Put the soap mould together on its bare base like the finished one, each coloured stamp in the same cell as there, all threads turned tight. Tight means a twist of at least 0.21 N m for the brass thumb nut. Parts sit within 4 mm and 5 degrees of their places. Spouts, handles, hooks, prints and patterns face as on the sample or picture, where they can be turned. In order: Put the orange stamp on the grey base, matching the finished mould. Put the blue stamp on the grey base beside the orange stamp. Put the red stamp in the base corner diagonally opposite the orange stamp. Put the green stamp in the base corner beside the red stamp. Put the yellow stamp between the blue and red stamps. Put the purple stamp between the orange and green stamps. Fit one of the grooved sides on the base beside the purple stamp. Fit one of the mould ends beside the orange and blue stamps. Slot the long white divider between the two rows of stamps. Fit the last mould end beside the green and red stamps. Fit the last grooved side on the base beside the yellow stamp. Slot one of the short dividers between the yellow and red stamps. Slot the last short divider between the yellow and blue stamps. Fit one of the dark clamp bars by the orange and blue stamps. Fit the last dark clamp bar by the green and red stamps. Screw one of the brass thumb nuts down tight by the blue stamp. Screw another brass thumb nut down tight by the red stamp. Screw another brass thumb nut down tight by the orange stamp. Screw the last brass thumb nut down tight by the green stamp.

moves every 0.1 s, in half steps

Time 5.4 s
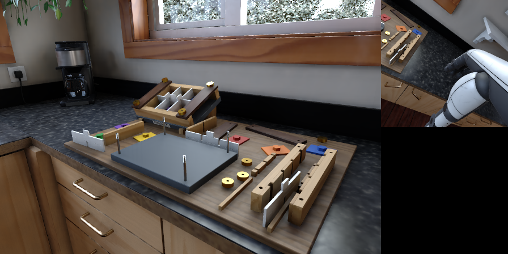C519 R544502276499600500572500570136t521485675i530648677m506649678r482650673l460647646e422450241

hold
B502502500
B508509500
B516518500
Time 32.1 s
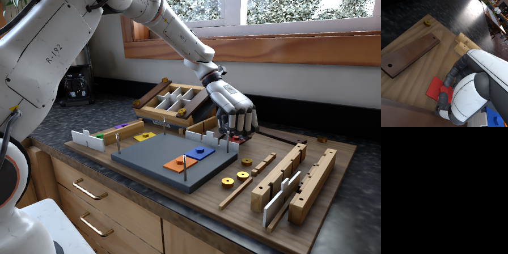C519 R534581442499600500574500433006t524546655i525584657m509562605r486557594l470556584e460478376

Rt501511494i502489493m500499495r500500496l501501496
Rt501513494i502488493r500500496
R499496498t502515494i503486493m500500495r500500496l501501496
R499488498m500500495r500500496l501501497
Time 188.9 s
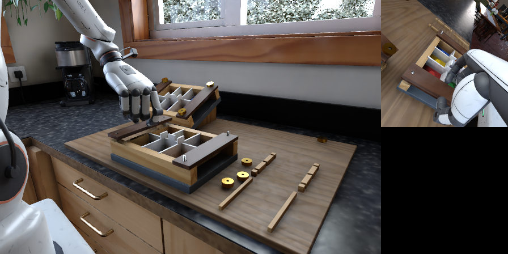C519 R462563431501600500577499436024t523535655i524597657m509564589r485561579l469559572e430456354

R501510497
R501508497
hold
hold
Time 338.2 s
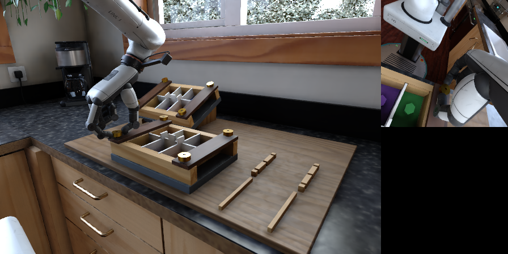C519 R447565414500600499423499437013t526542654i525589656m509564589r486561579l469559572e435463350

R501498497500490500500
R501494497500474500500t499500500
R501494497500448500500t500501500
R500496496500418500500r501500500l499500500
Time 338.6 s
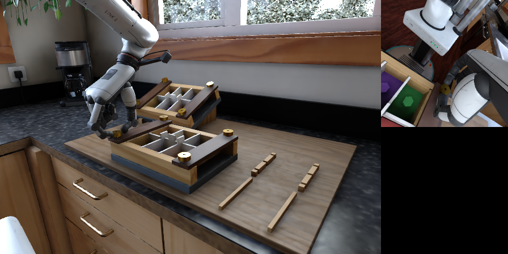C519 R447565414499600500444500417014t525542654i525590656m509564589r486561579l469559572e433464351

R498500497499400498500i500499499
R498500497499396498500
R499498494499394498500
R501496494499396498500r499500500l501500500
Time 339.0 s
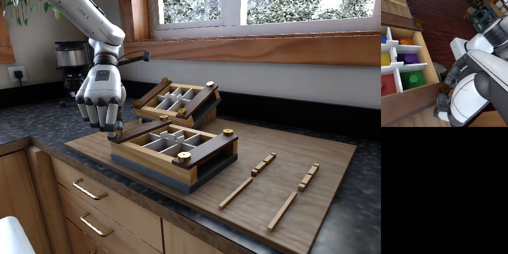C519 R447565414499600500518500402013t526542654i525590656m509564589r487561579l468559572e425462351

R501496494501394497500
R501498494501394497500
R501498494500394496500
R502498496501396497500t500499500i500501500m500499503r500499502l501499502
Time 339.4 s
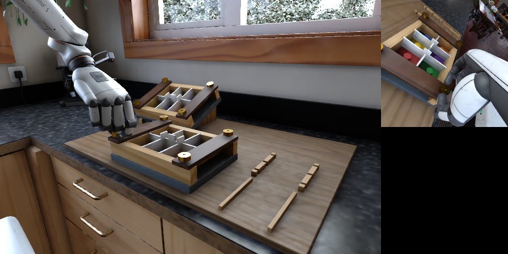C519 R447565413499600499583500444013t526542654i525590655m509564590r486560579l468559572e418455337

R502496496501396497500
R502496496502394499500r500499502
R501498497502394499500
R503498498502398499500t499500500i500501501m500499506r500500504l500500503
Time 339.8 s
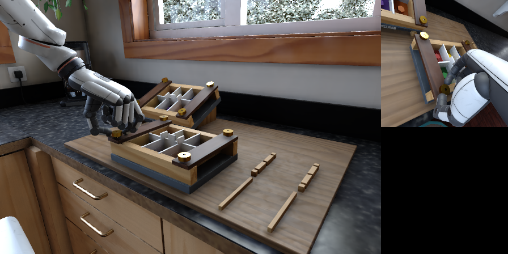C519 R448565413500600498598501519014t526542654i525591655m509563592r486559582l469558574e417450315

R502498499502408499500m500500508r500499505l500500505
R501496497503418501500m500500508l500499505
R501498497503426501500m500500506r500499503l500500504
R503496498503442501500t499505500i500495500m499499506r500499508l502497506
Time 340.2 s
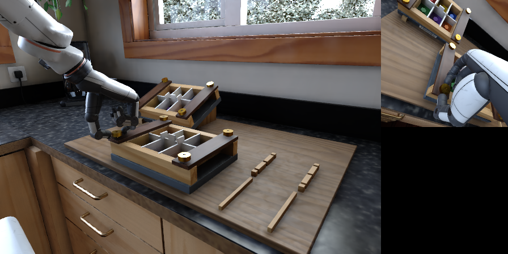C519 R448565413500600498571502571014t525541654i525591656m509562602r486558587l468558580e417449298

R503496498506466501500
R502496499i500499500
R502498499503504501500t501502499i501496498m500501500r500500501
R501500497500526500500t501511495i502487494m500500497r500500496l500501497
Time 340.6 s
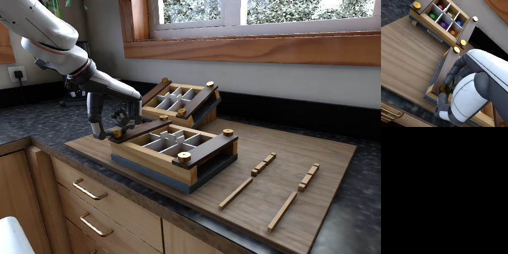C519 R448565413500600500566501575010t525544654i525589657m509562605r486557594l470555584e416450295

R499498498500550500500t502519491i504479489m500500495l501500496
R499498498500566500500t502521490i504478488m500500495r500500496l501501496
R499498498500576500500t503522490i504478488m500500495r500500496l501501496
R499498498500590500500t504522490m500500496r500500496
